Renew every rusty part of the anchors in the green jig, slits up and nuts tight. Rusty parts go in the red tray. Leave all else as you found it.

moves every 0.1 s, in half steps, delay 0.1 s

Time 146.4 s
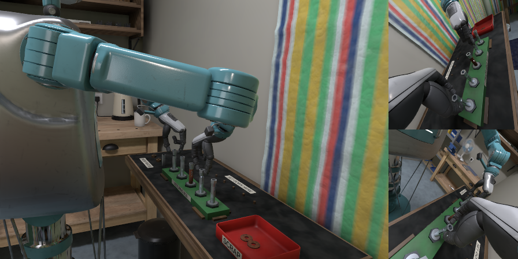C512 R511574457500600499434501575012t515528624i516567625m506543571e516512373 L487575508499600500402499521013t515473625i515433625m506457574e409509559

R498500499500392500500m500500502 L504498502501394498500
R498500499500392500500 L502500501501392498500e578536459
R498500499499410497500e484482587 L500500500503412499500
R501500498499452497500 L500498500502454501500
L500500500502486501500
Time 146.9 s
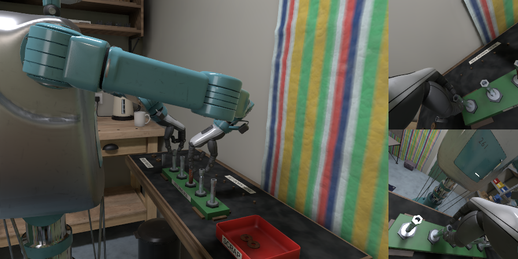C512 R510574457499600501400500492012t515528624i516567625m506543574e513512398 L488574508501600500424500435013t515473625i515433625m506457574e424520551

R500500500
hold
Rt500504500i500496500 Lt500495500i500504500
R500502500500504500500 L500500500499498502500
R500500500500506500500i500495500 Lt500495500i501504500
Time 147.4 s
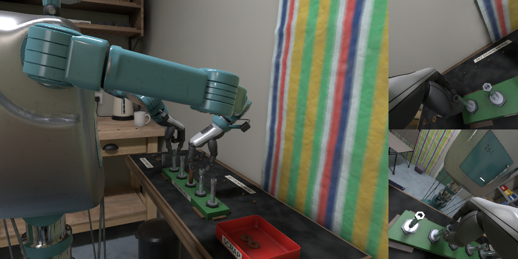C512 R510574457500600500401500486011t515529624i516566625m506543574e512512399 L488574508501600501428501431012t515472625i515434625m506457574e426521549

R501500498500506500500t500503500i500495500 L500500500500502500500t500495500i501505500
R500500500500506500500t500503500i500495500 L500500500500506500500t500495500
R500500500500510500500t499501500i500495500 L500500500500510500500t500499500i500502500
R500500500500530500500t500502499i500497499 L500502500500530500500t500496499i500503499m500500499e479482517
R502502501500568500500t501506498i501494497m500501498 L500502500500566500500t501492497i501507497m500500497
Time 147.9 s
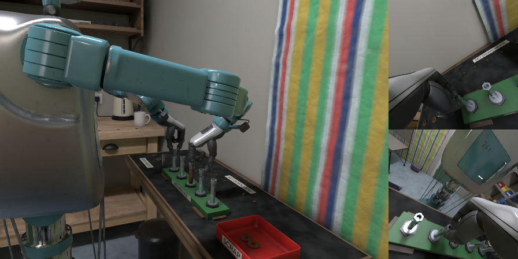C512 R510574457500600500400500495005t515532624i516560626m506543574e513512396 L488574508500600500424500435004t515467625i516438626m506457574e424519551

R502502501500596500500t502511497i502491497m500500497e515502408 L500502500500594500500t501489496i502510496
R502500501500606500500m500500497 L498500499500606500500i501509497m500500497
R502500501502604501500m500500497 L498500499498602499500t500490497i501510497m500500497
R501500498502594501500i501491497m500500497e502484418 L500500500497594501500m500500497e472454518
R501500498502586501500m500500497 L500500500497586501500m500500497
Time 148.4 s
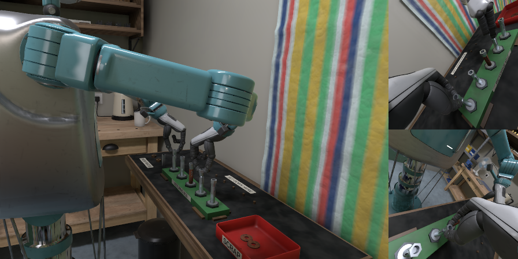C512 R510575457501600499431501572003t515533624i516559625m506544570e516511372 L487575508500600501401500513003t516465624i516439625m506456570e410509559

R503502499500580500500 L502500501498578499500e510460502
R500500500500574500500m500500497 L502500501499572497500m500500497
R500500500502570501500e498488475 L502500501500568500500
R500502500502570501500 L500500500500570500500e524518491
R501502498500572500500m500500497 L499500497500574500500m500500497e525538487
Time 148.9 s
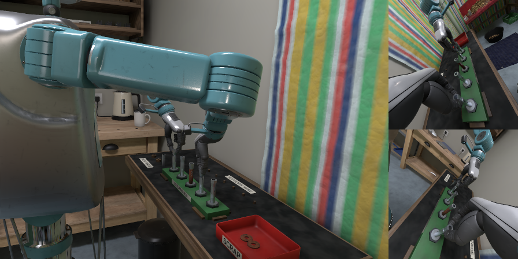C512 R511575457500600499493501600003t515533624i516559625m506544566e516506364 L488575508500600500432500573003t516466624i516439625m506456566e414504558

R500502500500576500500 L497500497498576499500
R502502501500586500500 L499500497500586500500
R502500501502600501500m500501498 L501500498500598500500m500499499
R502500501503608499500 L501500498500604500500
R502500501501610498500 L500500500500606500500e585502448
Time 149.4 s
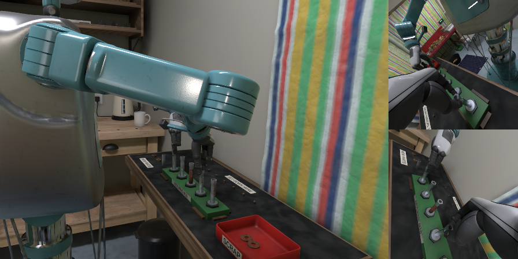C512 R510575456499600500566501575004t515533624i516559625m506544563e514517369 L488575508500600499504501600003t516466624i516439625m507456563e428512551

R502500501500610500500 L497500501502608501500
R501500498500606500500e481538595 L499500502502604501500e577486441
R499500497498574499500 L500500500502572501500
L500500500503530499500
hold
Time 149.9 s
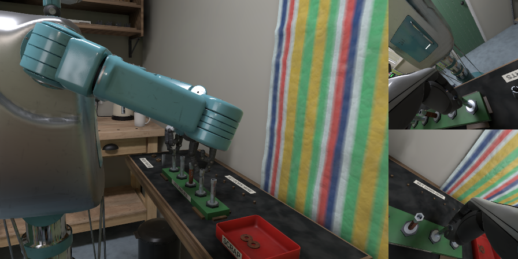C512 R511575456499600501600501505004t515533624i516559625m506545562e511525386 L487575508499600499573501568003t516466624i516439625m507455563e443510540

Rt503510497i501492497
Rt503509498i501493498 L500500500500500500500t500492498i502508498
Rt501504499i500497499 Lt500496499i501504499
Rt499500500i500501500 L500500500500498500500t500501500i500499500
R500500500500496500500t499499500 L500500500500494500500t500501500
